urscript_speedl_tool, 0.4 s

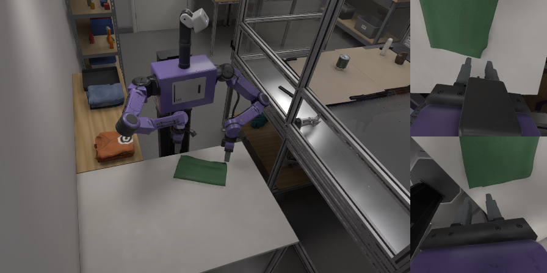R -64 1271 1167, -3 98 -21, -13 -21 -97, 34. L 222 1269 1122, -3 98 -21, 14 21 97, 34. Base. Camera 1329, 5 70 71, 100 -7 0

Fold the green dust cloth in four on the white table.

speedl(in_tool([-0.001, 0.001, -0.004, 0.00, 0.00, 0.00]), a=5) # right
rq_move(164) # right
speedl(in_tool([0.000, -0.001, -0.003, 0.00, 0.00, 0.00]), a=5) # left
rq_move(162) # left
set_base([0.000, 0.000, 0.000])
